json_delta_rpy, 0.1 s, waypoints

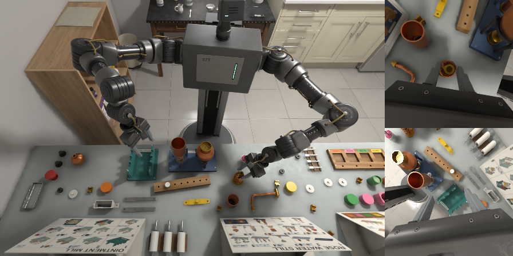R 542 -276 342, 10 25 -96, 92 -38 0, 73. L 515 174 95, 17 -47 -87, -94 -35 0, 39. Base. Camera 911 -42 1090, -54 -6 -84, -12 99 1

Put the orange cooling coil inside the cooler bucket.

{"right": {"position": {"x": 0.0, "y": -0.1, "z": 0.0}, "rotation": {"roll": -0.6, "pitch": 0.3, "yaw": 0.0}}, "left": {"position": {"x": 0.0, "y": 0.1, "z": -0.6}, "grip": 0.00}}
